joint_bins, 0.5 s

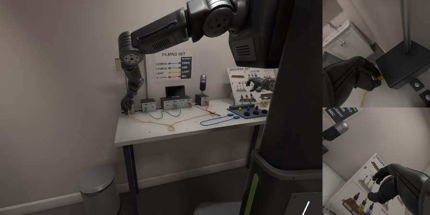R joints -23 6 0 124 0 -17 0, 460 -213 966, 72 -5 -69, 69 11 71, 30, tips 12 18 104, 20 61 105, 5 61 105, -8 33 56, -18 33 50. L joints 43 73 -75 73 54 -62 122, 417 599 863, 16 -14 -98, 22 -96 18, 5, tips 9 -32 104, 19 -49 105, 5 -51 106, -9 -36 47, -18 -35 43. Torso joints 829. Base. Camera -417 396 1164, 94 -1 -33, -3 -100 -4

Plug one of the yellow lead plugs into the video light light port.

128 128 128 128 128 128 128 96 128 128 128 128 128 128 128 128 128 128 128 128 128 128 128 128 128 128 128 128 128 128 0 129 128 128 128 128 128 128 128 128 128 128 128 128 128 128 128 128 128 128
